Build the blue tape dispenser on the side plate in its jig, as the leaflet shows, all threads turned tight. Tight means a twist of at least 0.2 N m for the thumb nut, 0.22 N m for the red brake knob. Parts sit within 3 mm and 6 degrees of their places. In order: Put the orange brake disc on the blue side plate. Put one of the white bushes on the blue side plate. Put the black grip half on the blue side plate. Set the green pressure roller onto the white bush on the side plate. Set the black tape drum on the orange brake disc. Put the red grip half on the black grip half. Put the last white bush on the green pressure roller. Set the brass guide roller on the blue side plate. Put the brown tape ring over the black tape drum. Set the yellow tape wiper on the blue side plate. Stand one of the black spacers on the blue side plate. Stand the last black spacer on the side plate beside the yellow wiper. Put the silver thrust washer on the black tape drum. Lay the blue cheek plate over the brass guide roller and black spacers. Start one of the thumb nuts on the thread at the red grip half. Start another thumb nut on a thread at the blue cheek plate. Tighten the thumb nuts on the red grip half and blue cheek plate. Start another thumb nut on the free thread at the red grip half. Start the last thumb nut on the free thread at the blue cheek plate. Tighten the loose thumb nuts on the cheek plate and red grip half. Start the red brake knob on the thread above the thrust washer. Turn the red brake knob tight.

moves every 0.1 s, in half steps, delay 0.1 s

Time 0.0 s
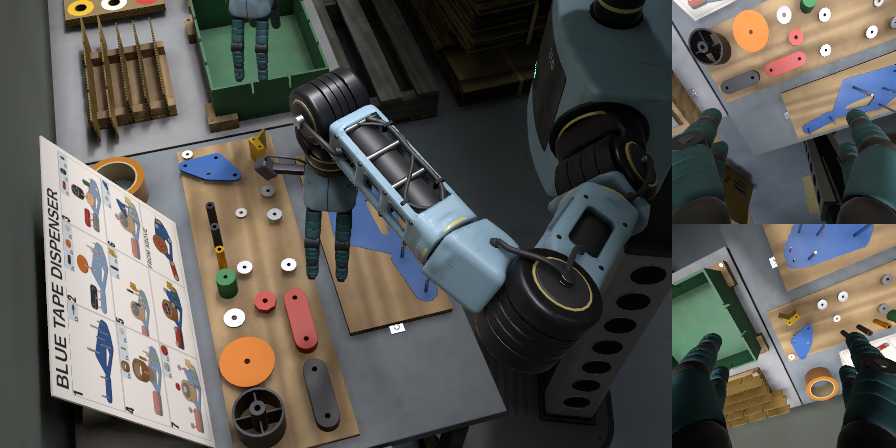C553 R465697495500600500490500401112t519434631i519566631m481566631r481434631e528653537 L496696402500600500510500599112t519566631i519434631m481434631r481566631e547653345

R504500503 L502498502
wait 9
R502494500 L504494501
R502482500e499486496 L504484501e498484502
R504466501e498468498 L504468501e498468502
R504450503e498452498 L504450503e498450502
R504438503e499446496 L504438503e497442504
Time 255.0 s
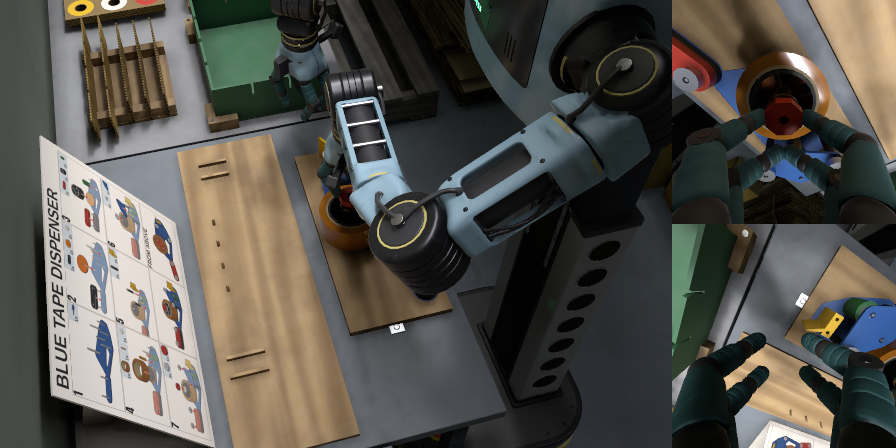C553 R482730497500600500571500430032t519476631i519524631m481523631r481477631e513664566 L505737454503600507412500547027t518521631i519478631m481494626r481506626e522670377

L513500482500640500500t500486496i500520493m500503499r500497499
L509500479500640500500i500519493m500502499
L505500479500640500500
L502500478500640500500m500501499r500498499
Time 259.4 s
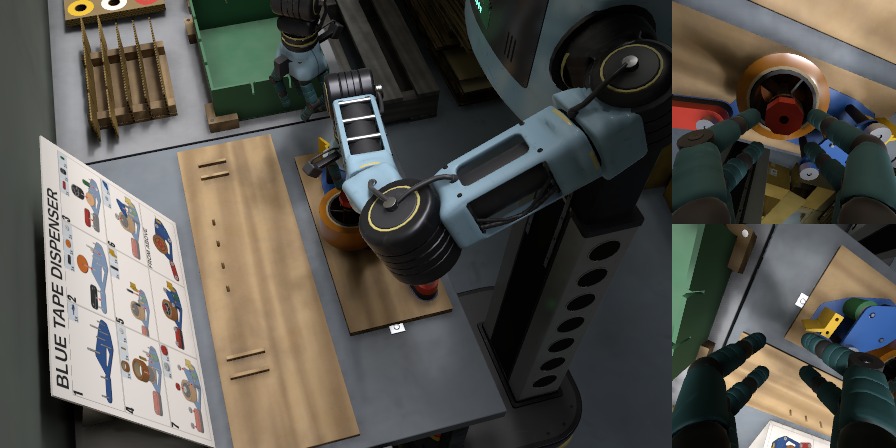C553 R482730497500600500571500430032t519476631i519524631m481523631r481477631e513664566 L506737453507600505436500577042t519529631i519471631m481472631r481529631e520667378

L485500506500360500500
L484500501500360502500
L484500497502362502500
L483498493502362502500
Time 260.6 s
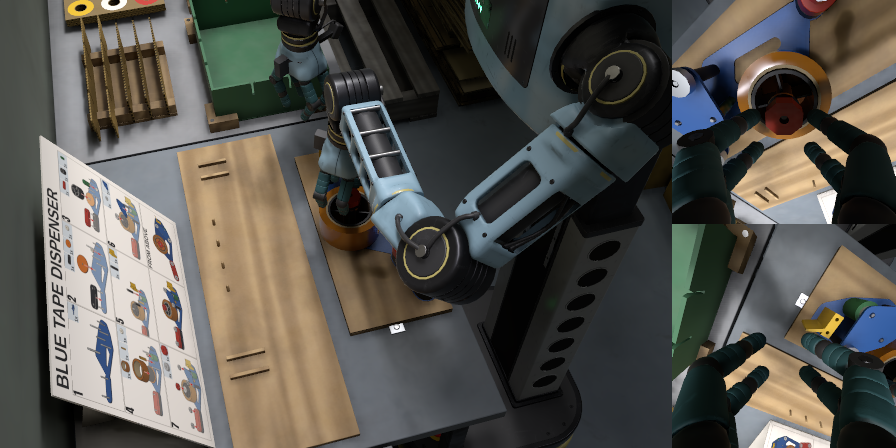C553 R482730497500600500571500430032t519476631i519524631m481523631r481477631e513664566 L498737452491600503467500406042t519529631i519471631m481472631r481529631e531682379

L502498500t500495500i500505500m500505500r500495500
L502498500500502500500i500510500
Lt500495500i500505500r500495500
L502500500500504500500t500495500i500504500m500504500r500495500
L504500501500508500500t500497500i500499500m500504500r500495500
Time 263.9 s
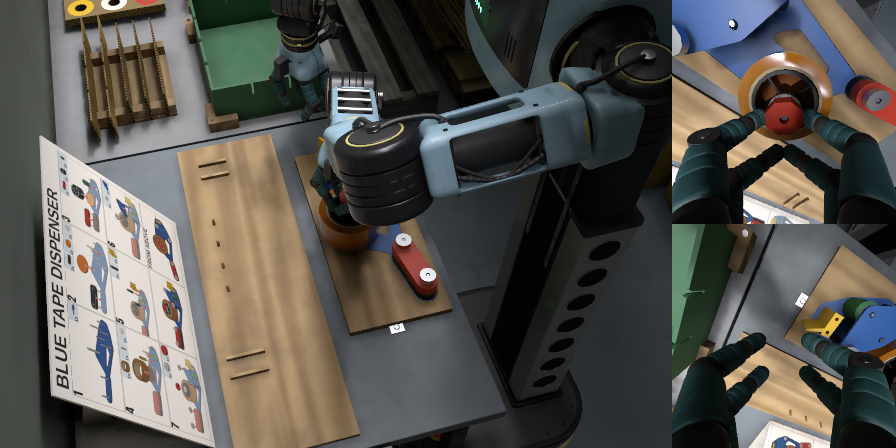C553 R482730497500600500571500430032t519476631i519524631m481523631r481477631e513664566 L499738447494600494573500431027t519522631i519478631m481494626r481506626e511647384

L499500506500548500500i501523491m500505498r500495498
hold
hold
hold
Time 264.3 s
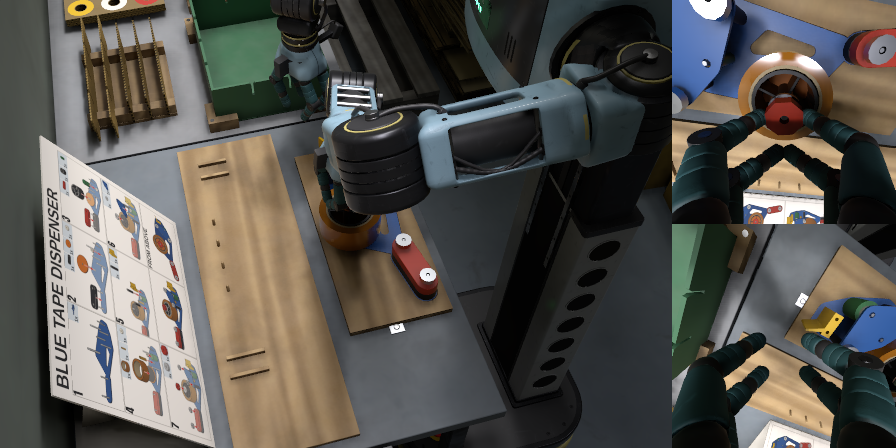C553 R482730497500600500571500430032t519476631i519524631m481523631r481477631e513664566 L498738449492600497539500408027t519522631i519478631m481494626r481506626e511645385

Lt500489497i501517494m500503498r500497498
L502500498500498502500t500496499i500506498m500501499r500499499
L502500498500494502500t500501500i500499500m500499500r500501500
L505500497500482500500t500503500i500497500m500497500r500503500
L507500493500444500500t500505500i500495500m500495501r500505501
L512500488500402500500t500508500i500492500m500484503r500516503
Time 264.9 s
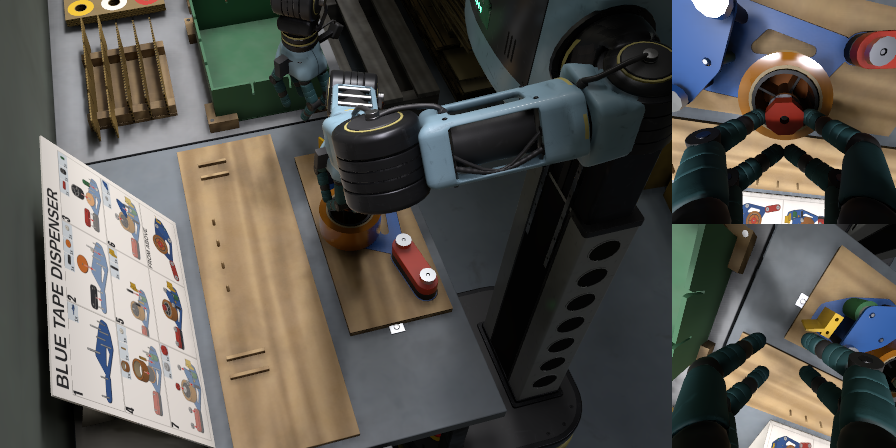C553 R482730497500600500571500430032t519476631i519524631m481523631r481477631e513664566 L498738449492600496543500410032t519524631i519476631m481492626r481508626e511645385

L516498486500374500500t500505500i500495500m500483504r500517504
L520498487502364500500t500501500i500498500m500485503r500515503
L522498491500360500500m500491502r500509502
L523500496500360500500m500495501r500505501
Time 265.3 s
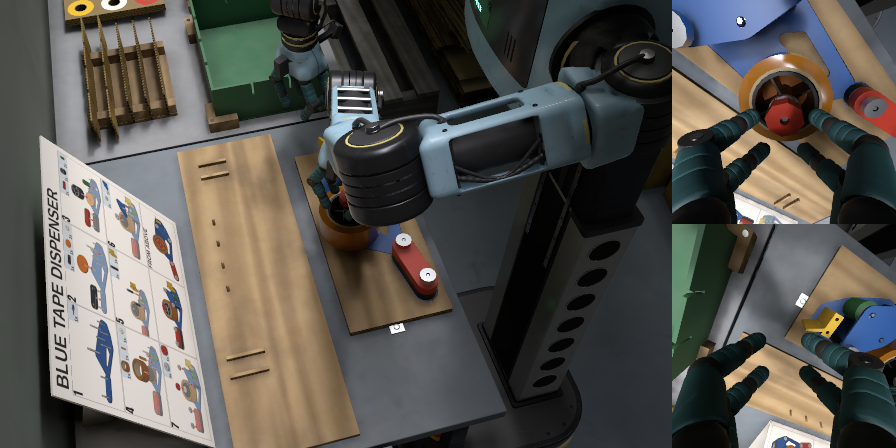C553 R482730497500600500571500430032t519476631i519524631m481523631r481477631e513664566 L501738447496600492589500455043t519530631i519471631m481476630r481523630e512648383

L522500500500360500500r500503501
L522500503500360502500
L519498507500360502500
L518500511500360500500
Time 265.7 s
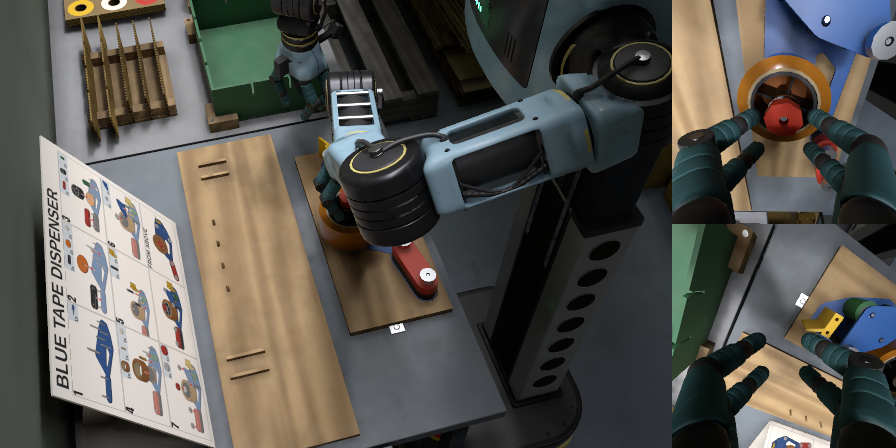C553 R482730497500600500571500430032t519476631i519524631m481523631r481477631e513664566 L504738447503600492593500537042t519529631i519471631m481472631r481528631e513654381

L514500514502360500500m500499500
L512500516502360500500
L507498517500360500500
L503498519500360500500
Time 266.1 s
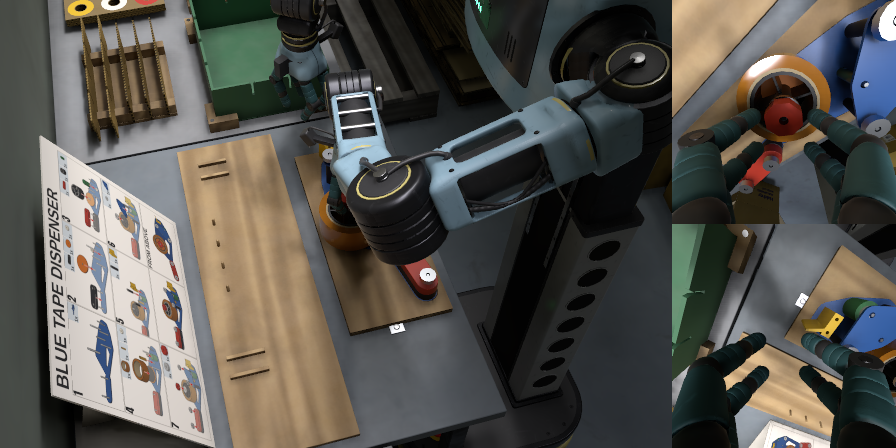C553 R482730497500600500571500430032t519476631i519524631m481523631r481477631e513664566 L507738449508600497533500594042t519529631i519471631m481471631r481529631e516659379

L499500518500360500500
L495500517500360500500
L492500515500360500500
L488498512502360502500
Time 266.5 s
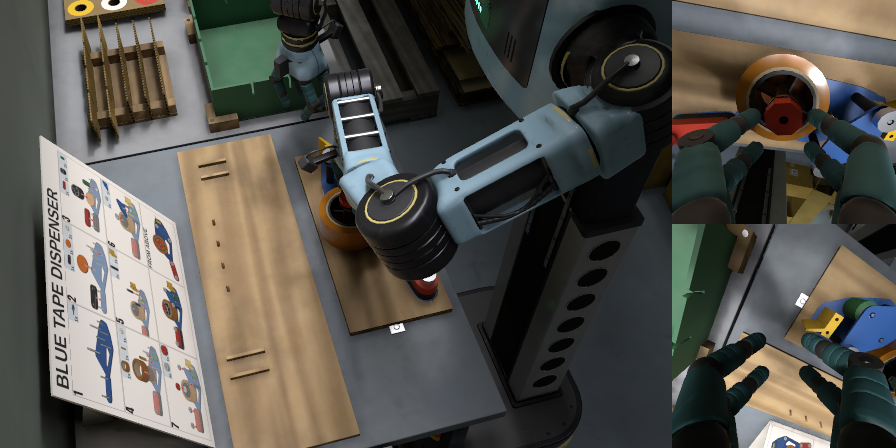C553 R482730497500600500571500430032t519476631i519524631m481523631r481477631e513664566 L506738453507600504451500587042t519529631i519471631m481471631r481529631e519665378

L486500510502360502500
L485500506502360500500
L484500501500360500500
L482498497500360500500
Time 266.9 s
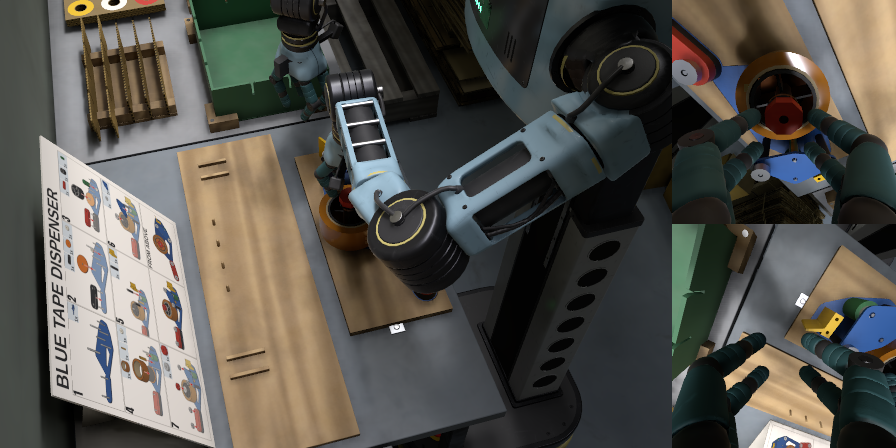C553 R482730497500600500571500430032t519476631i519524631m481523631r481477631e513664566 L504738455501600509402500521042t519529631i519471631m481471631r481529631e522671377

L483498493500360500500
L483498489502360500500
L486500484500360500500
L491500482500368500500
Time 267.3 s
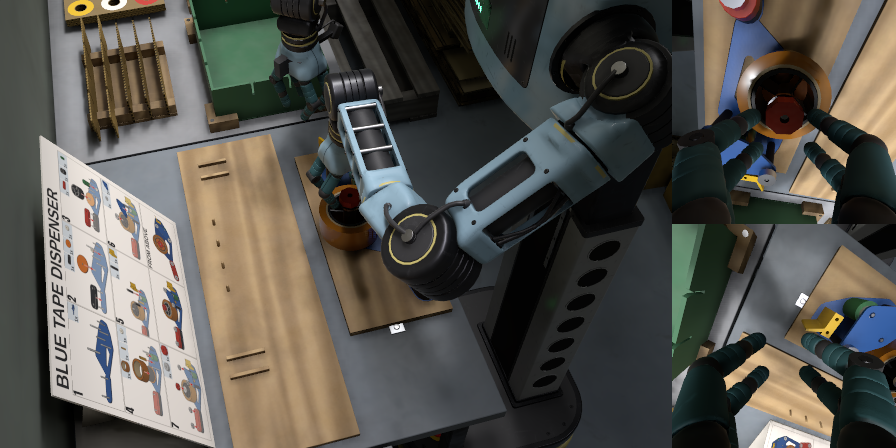C553 R482730497500600500571500430032t519476631i519524631m481523631r481477631e513664566 L500737454495600507420500441042t519529631i519471631m481471631r481529631e527677378

L496500487500406502500
L499500494500452502500
hold
hold
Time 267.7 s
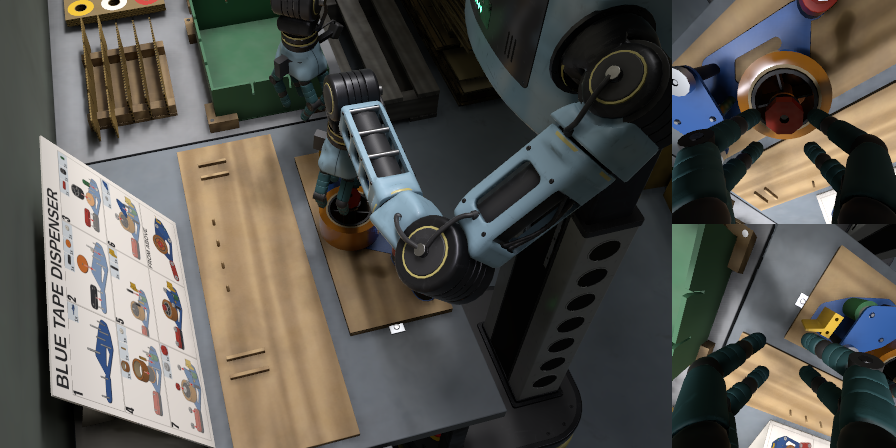C553 R482730497500600500571500430032t519476631i519524631m481523631r481477631e513664566 L498737452492600503469500405042t519529631i519471631m481471631r481529631e530682379

hold
Lt500495500i500506500m500505500r500495500
L504498499i500510500m500510500
L504498499500502500500t500495500i500505500m500504500r500495500
L504500499500504500500t500495500i500505500m500504500r500495500
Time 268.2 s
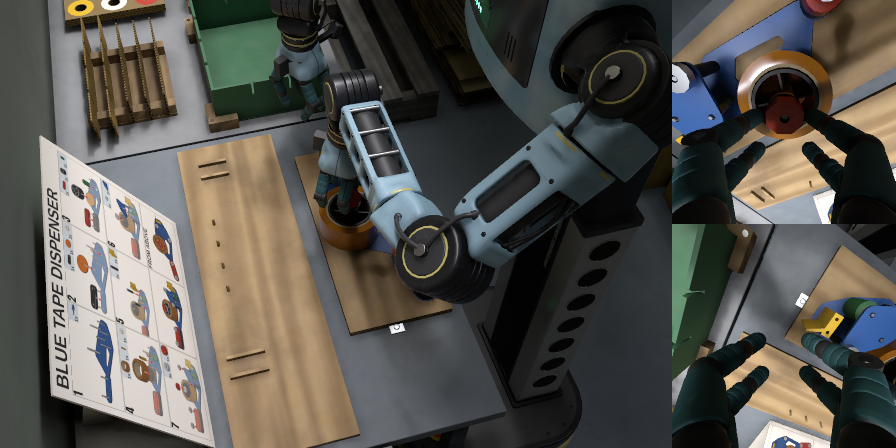C553 R482730497500600500571500430032t519476631i519524631m481523631r481477631e513664566 L498738452491600503470500405034t519526631i519475631m481475631r481526631e530682379

L502500498500508500500t499500500i500501500m500501500r500498500
L504500501500520500500t500494498i500510497m500509497r500491497
L507500505500554500500t500489496i500520493m500518494r500483494
L511500510500590500500t500484495i500526490m500522491r500478491
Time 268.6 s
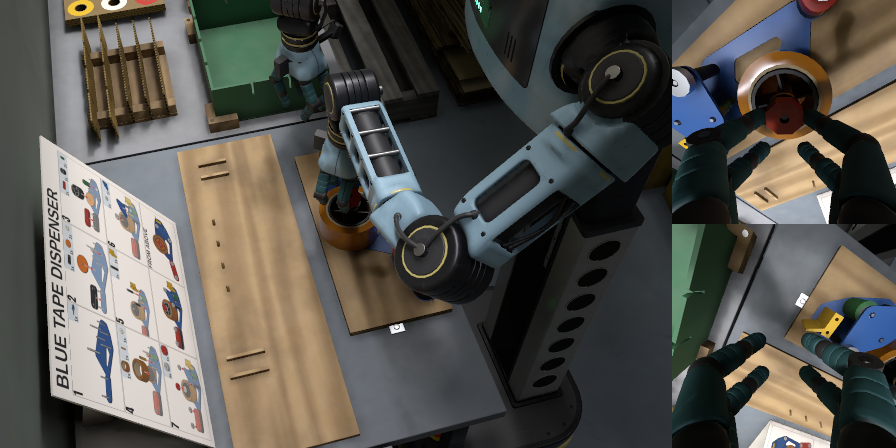C553 R482730497500600500571500430032t519476631i519524631m481523631r481477631e513664566 L498738452492600503465500406030t519524631i519477631m481480630r481521631e530682379

L513500510500616500500t500485495r500484493
L517500511500624500500t500483495i500526490m500510496r500490496
L519500507500626500500
L519500505500628500500
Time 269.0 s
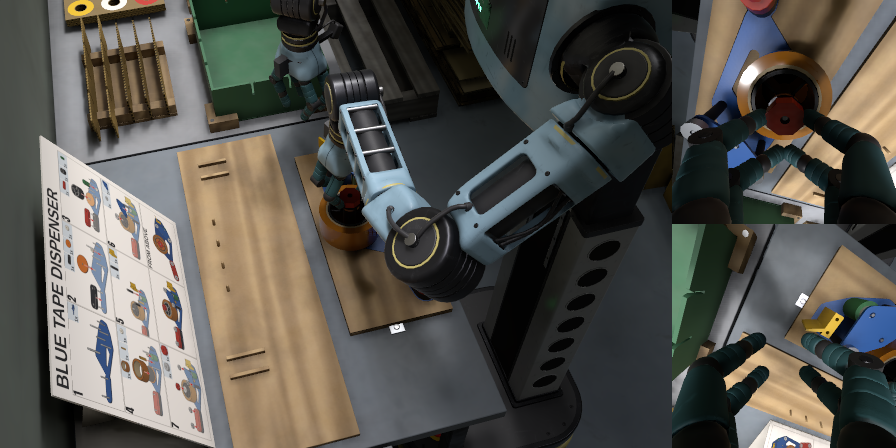C553 R482730497500600500571500430032t519476631i519524631m481523631r481477631e513664566 L500738454495600507418500443027t519522630i519479631m481494625r481506626e527677378

L520500501500628500500
L521500497500628500500
L519502493500628500500
L520502491500628500500
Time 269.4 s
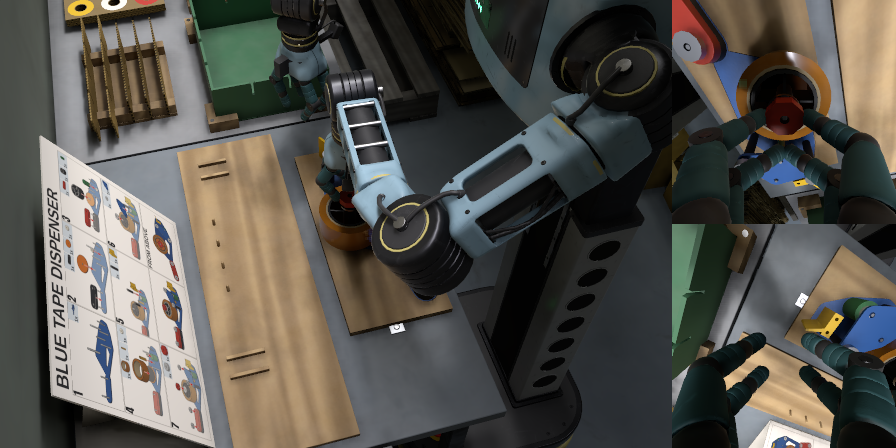C553 R482730497500600500571500430032t519476631i519524631m481523631r481477631e513664566 L503738455501600508401500517027t519522631i519479631m481495626r481506626e523672377

L516502486500628500500
L515500484500628500500
L511502483500628500500t500485495i500525490m500507497r500493497
L509502481500628500500
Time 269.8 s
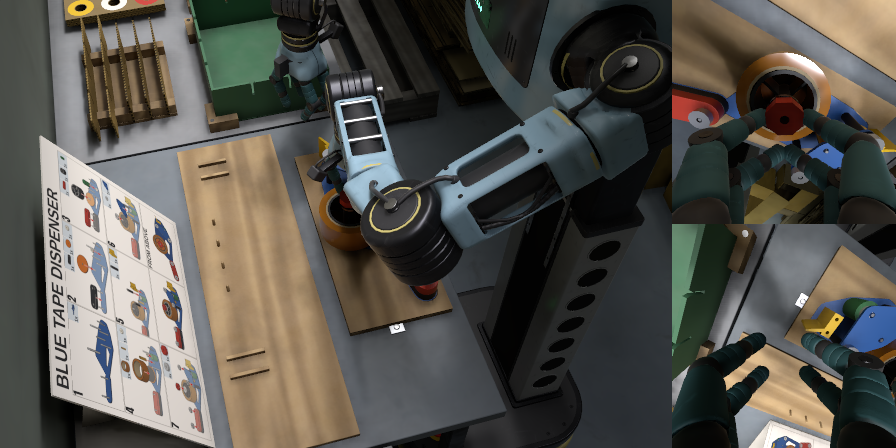C553 R482730497500600500571500430032t519476631i519524631m481523631r481477631e513664566 L506738453506600505441500581027t519522631i519479631m481495626r481506626e519666378

L505500481500628500500
L501500482500620500500
L500500486500584500500
L501500492500544498500
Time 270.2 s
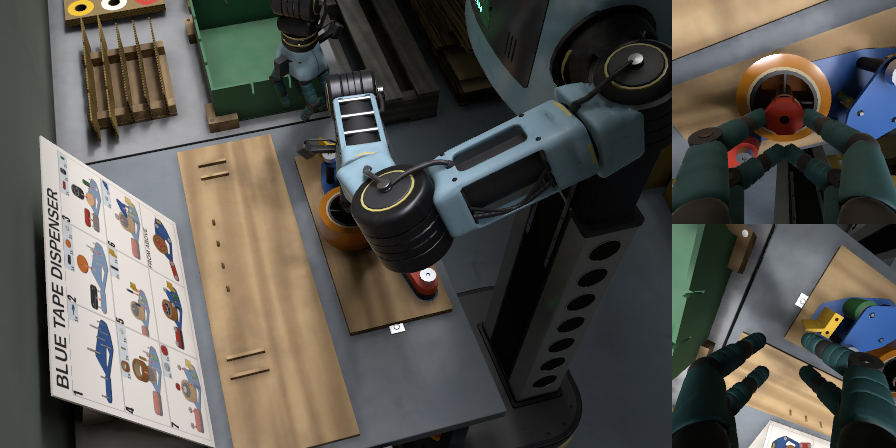C553 R482730497500600500571500430032t519476631i519524631m481523631r481477631e513664566 L507738450508600499514500599027t519522631i519479631m481495626r481506626e516661379

Li500524490m500506497r500494497
hold
Lm500505497
Lt499482494i500529487m500511494r500489494
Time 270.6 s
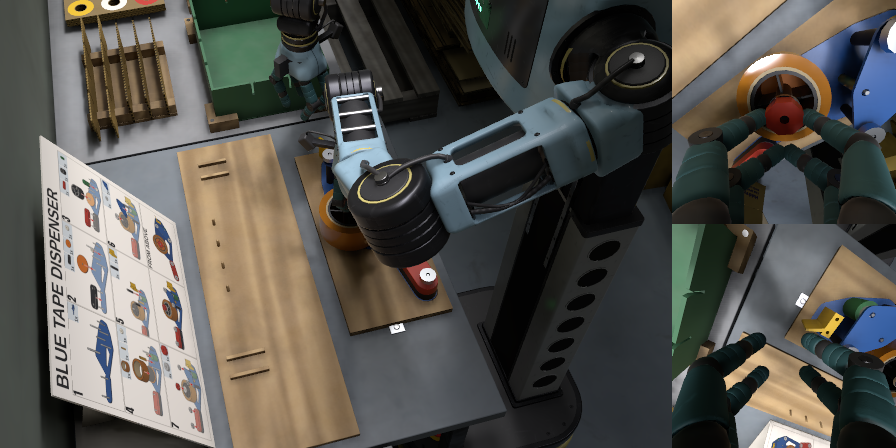C553 R482730497500600500571500430032t519476631i519524631m481523631r481477631e513664566 L507738449508600497532500595027t519522631i519479631m481495626r481507626e516659379

L502502498500504500500t499470486i500544472m500525482r500474482
L502502498500514500500t500463478i500551458m500533470r500466470
L499502494500548500500i500552458m500533470
L496502489500584500500t500462477i500553456m500534469r500466469
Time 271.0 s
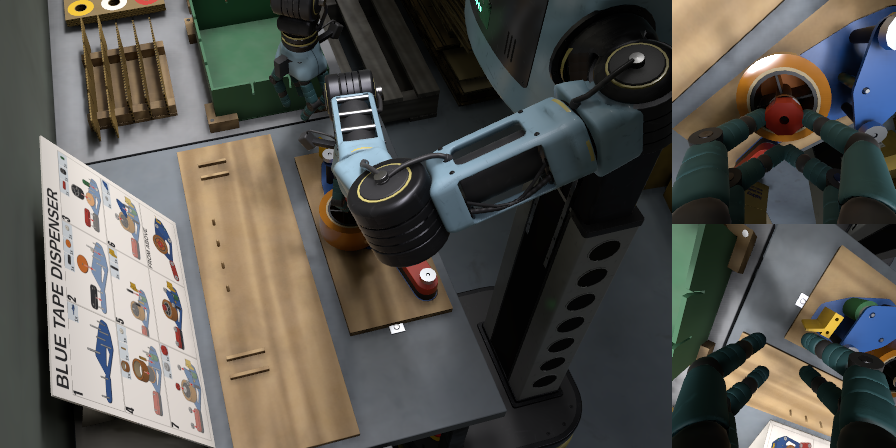C553 R482730497500600500571500430032t519476631i519524631m481523631r481477631e513664566 L507738449508600497537500593026t519521630i519479631m481496625r481505626e516659379

L492502487500610500500t499463478i500553457
L488502486500622500500m500533470
L485502490500624500500
L485502492500618500500
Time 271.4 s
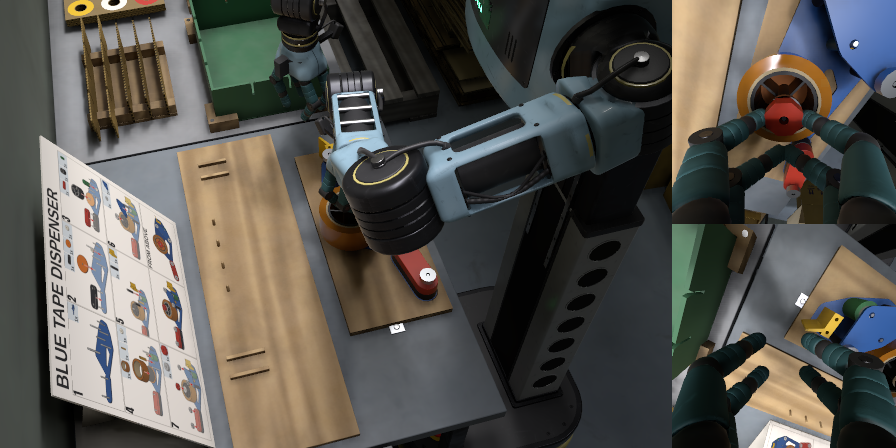C553 R482730497500600500571500430032t519476631i519524631m481523631r481477631e513664566 L505738447504600493585501552026t518521630i519479631m481496625r481505626e514655380

L491502494500584500500
hold
hold
hold
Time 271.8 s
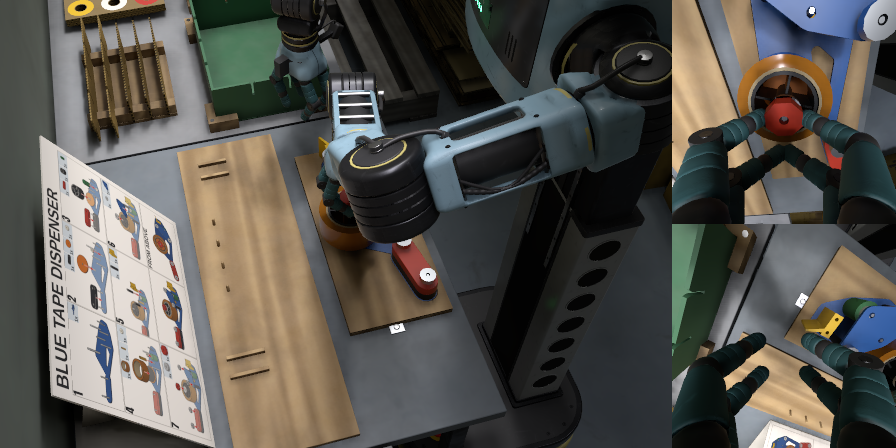C553 R482730497500600500571500430032t519476631i519524631m481523631r481477631e513664566 L503738446500600492599501510026t518521630i519479631m481496625r481505626e513652381

hold
L494502499498548500500
L490502500498588500500
L490502500498582500500
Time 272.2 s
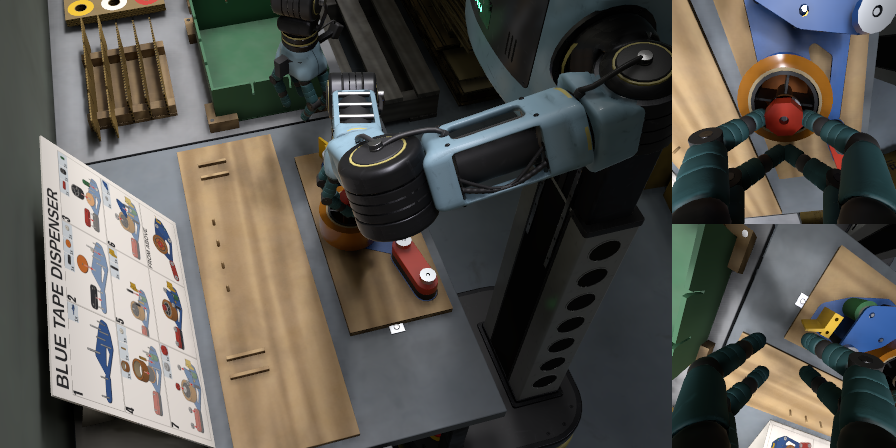C553 R482730497500600500571500430032t519476631i519524631m481523631r481477631e513664566 L502738446499600492600501497026t518521630i519479631m481496625r481505626e513651382

L496502499500548500500
L500502500
hold
hold
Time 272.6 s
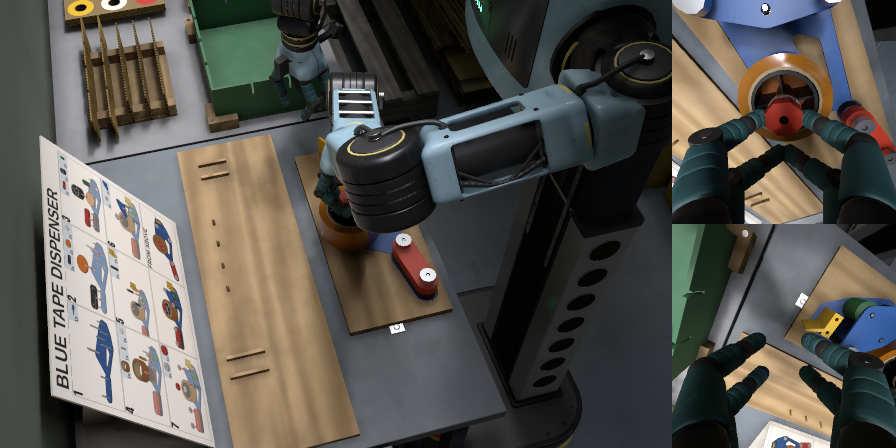C553 R482730497500600500571500430032t519476631i519524631m481523631r481477631e513664566 L501738446496600492595501469026t519521630i519479631m481496625r481505626e512649383

L495502503500546500500
L491502505498582500500
L493502505498578500500
hold
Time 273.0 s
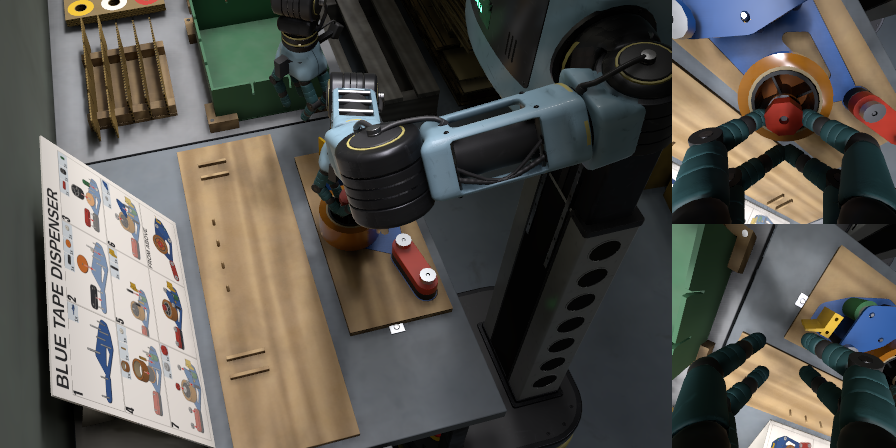C553 R482730497500600500571500430032t519476631i519524631m481523631r481477631e513664566 L500738447495600493583501445026t519521630i519479631m481496625r481505626e511648383

L500502500500518500500
L502502500t499463479i500553456
hold
R502500498500498500500 Lt499471486i500545471m500527479r500472479
R504498501500488500500 Lt499489497i500518494m500510494r500489494
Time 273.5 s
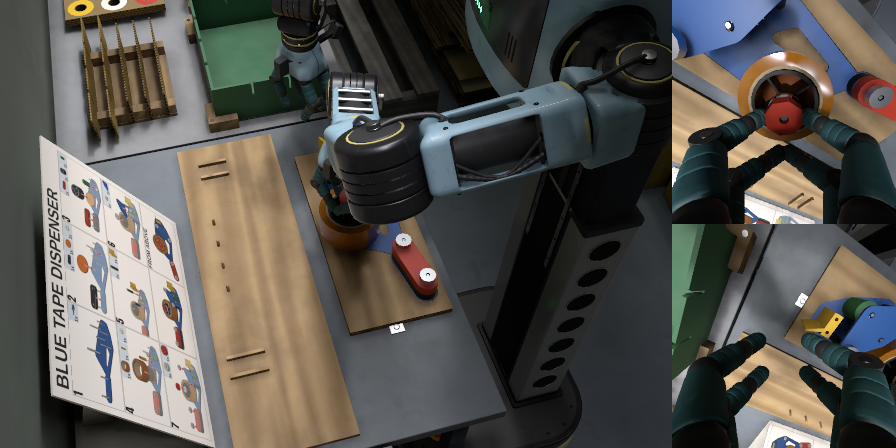C553 R482730497500600500571500430032t519476631i519524631m481523631r481477631e513664566 L500738447494600494577501436026t520521630i519479631m481496625r481505626e511647384

R506496503500474500500 Lt500501500i500499500m500499500r500501500
R507494505500464500500 Lt500503500i500497500m500497500r500503500
R509492506500460500500 L502498498t499504500i500495500m500496500r500505500
R511490506500456500500 L502478498t499508500i500493499m500484503r500516502
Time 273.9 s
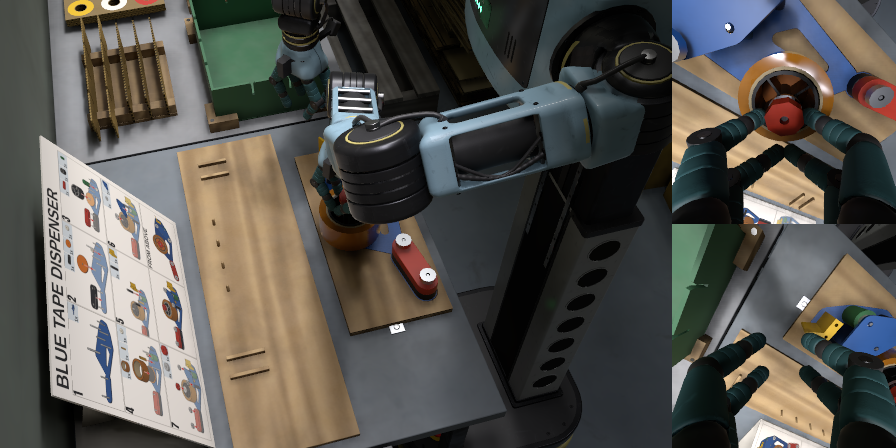C553 R483729497500600500579500439032t519476631i519524631m481523631r481477631e513663566 L500738447494600494576501435031t520524630i519476631m481493626r481507627e511647384

R513488508500452500500 L506456491500498500500t499509501i500494500m500482505r500517504
R515488508500450500500 L517446460502476498500t499503501i500497500m500484504r500515504
R517488511500448500500 L531452422505452497500t499499500m500490502r500509502
R517488509502446500500 L543462383505436497500t500497500m500494501r500506501
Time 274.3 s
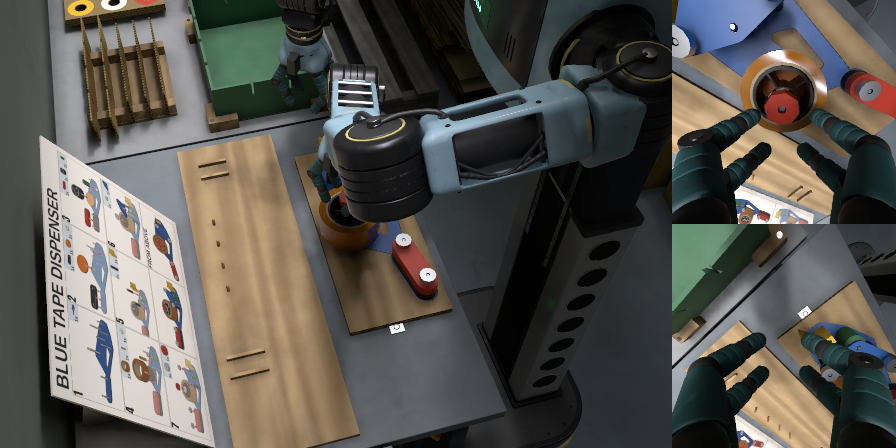C553 R484728499500600500593500463032t519476631i519524631m481523631r481477631e514660568 L500733445494600494578501438045t519532631i519470631m481478630r481523630e511644381

R517488509502446500500 L551472358505430497500i500501500
R515488508502448500500 L557478347505430497500
R515488510500448500500 L557482345505430497500
R513490510500448500500 L556486353504432499500m500499500
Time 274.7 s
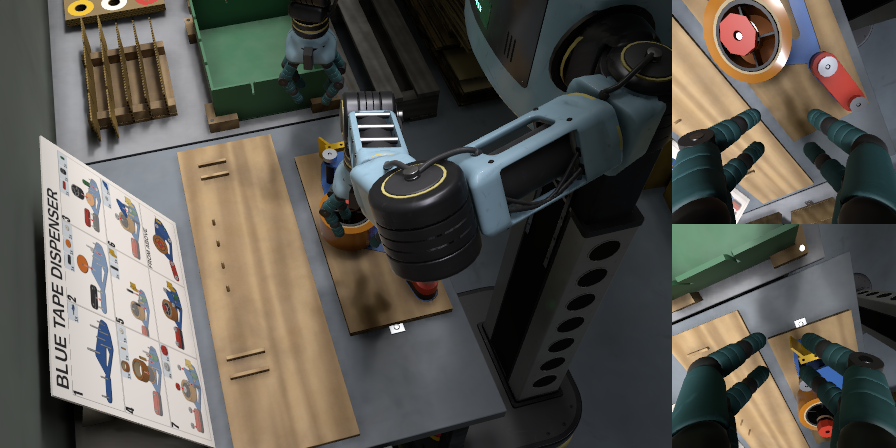C553 R487726500500600500600500495032t519476631i519524631m481523631r481477631e515656570 L508727423498600496596501473042t519529631i519471631m481472631r481528631e522639358

R511490508500450500500 L552488367504436499500
R507494505500466500500 L543492394504440499500
R504498503500482500500 L533496420504448499500
L520498453502466500500
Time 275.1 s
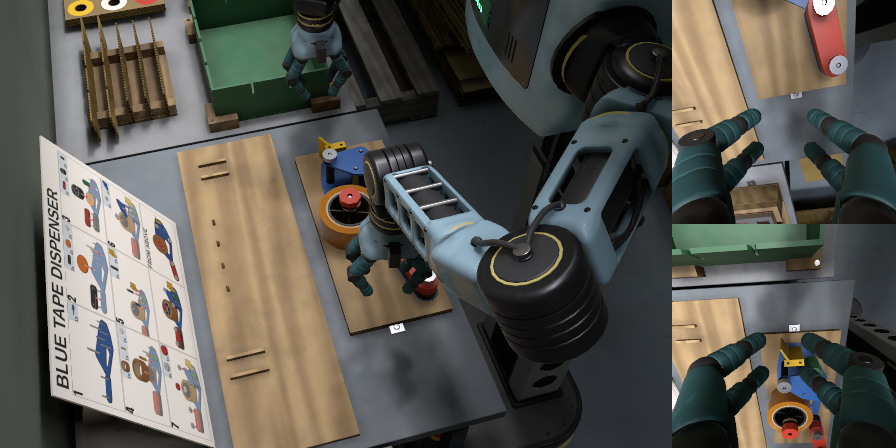C553 R488724502499600500597500524032t519476631i519524631m481523631r481477631e516653572 L516724400499600500599501511042t519529631i519471631m481471631r481529631e546636338

L510498477500484500500
hold
hold
L502500500
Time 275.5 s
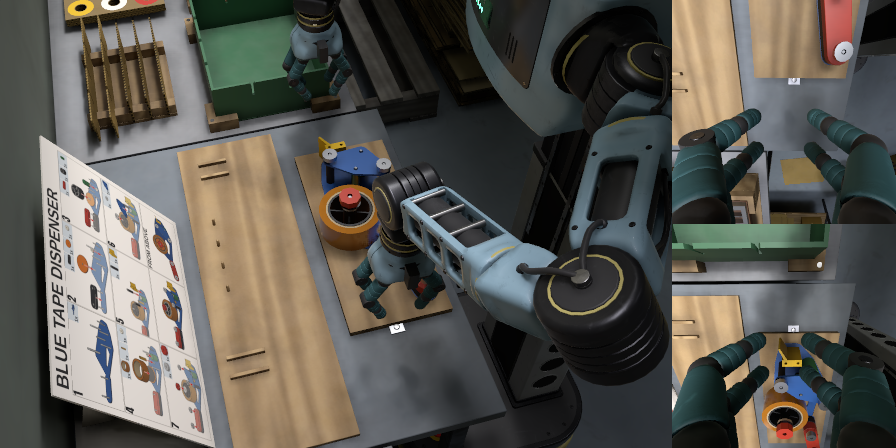C553 R488724502500600500596500527032t519476631i519524631m481523631r481477631e516653572 L518724394499600501597500526042t519529631i519471631m481471631r481529631e555637334

R504498501 L502500500
hold
hold
hold
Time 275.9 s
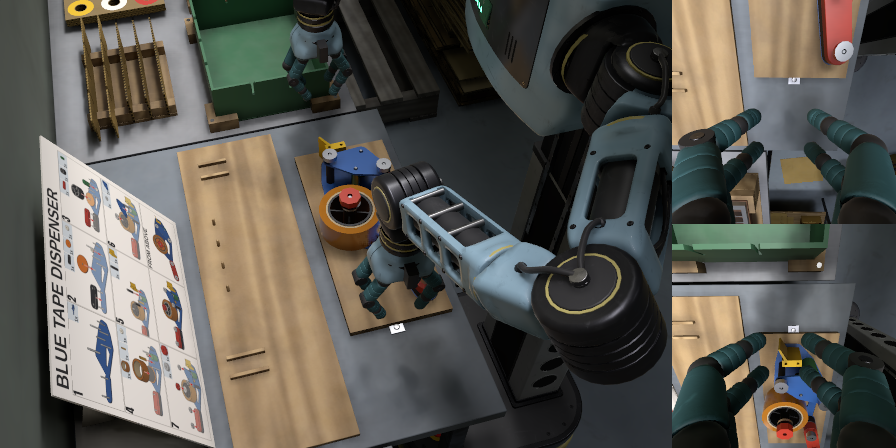C553 R489724502500600500596500526032t519476631i519524631m481523631r481477631e516653572 L518724394500600500597500526042t519529631i519471631m481471631r481529631e554637334

hold
hold
hold
hold
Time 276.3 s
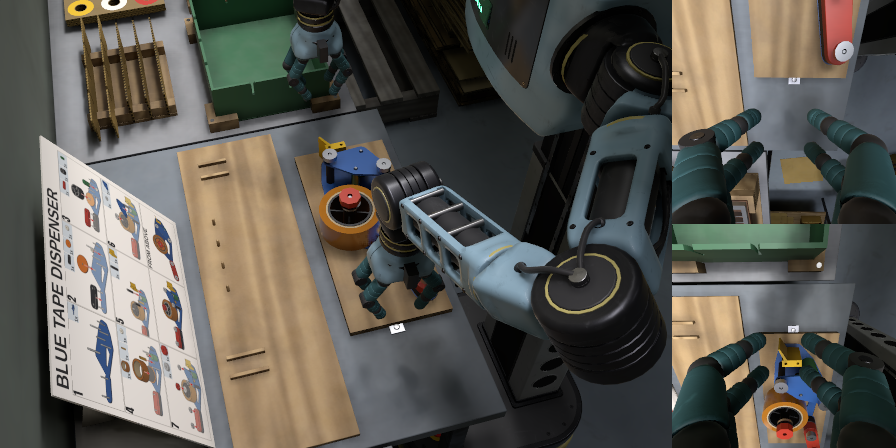C553 R489724502500600500596500526032t519476631i519524631m481523631r481477631e516653572 L518724394500600500597500526042t519529631i519471631m481471631r481529631e554637334

hold
hold
hold
hold
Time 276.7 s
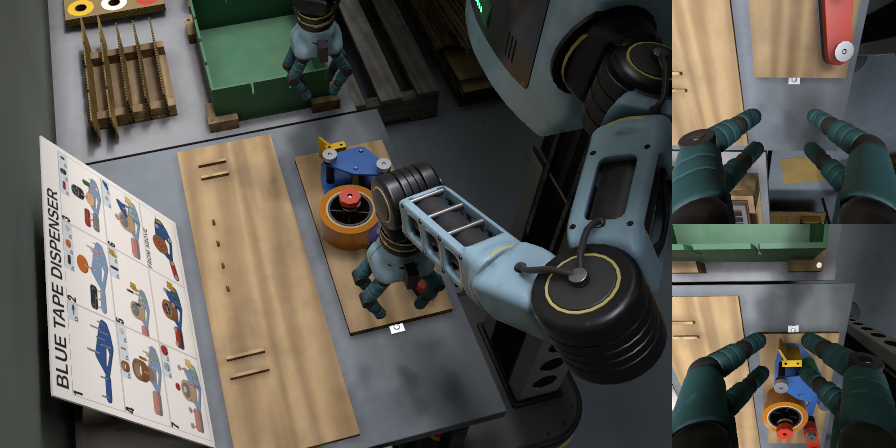C553 R489724502500600500596500526032t519476631i519524631m481523631r481477631e516653572 L518724394500600500597500526042t519529631i519471631m481471631r481529631e554637334

done
